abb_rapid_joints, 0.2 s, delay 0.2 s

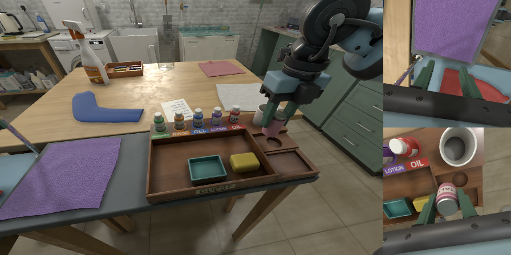R joints 144 53 -88 109 -73 102 -123, 479 -262 107, 1 1 -100, 1 -100 -1, 39. L joints 144 60 -81 102 106 -113 -43, 481 341 149, -1 0 -100, -100 -1 1, 49. Torso joints 280. Base. Head -9 42. Camera 234 -13 337, 73 -11 -67, -15 -99 0
T_ROB_R: MoveAbsJ [144.1,53.3,-88.0,109.0,-73.1,101.8,-123.1], vmax, fine, tool0;
T_ROB_R: g_MoveTo 39.4;
T_ROB_L: MoveAbsJ [144.1,59.5,-81.4,101.7,106.0,-112.6,-43.3], vmax, fine, tool0;
T_ROB_L: g_MoveTo 48.9;
Set_torso [280.0];
Set_base [0.0,0.0,0.0];
Set_head [-8.8,42.0];

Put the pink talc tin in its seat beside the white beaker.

T_ROB_R: MoveAbsJ [140.1,58.7,-88.8,110.8,-77.5,100.1,-127.6], vmax, fine, tool0;
T_ROB_R: g_MoveTo 36.4;
Set_base [-0.2,0.2,0.0];
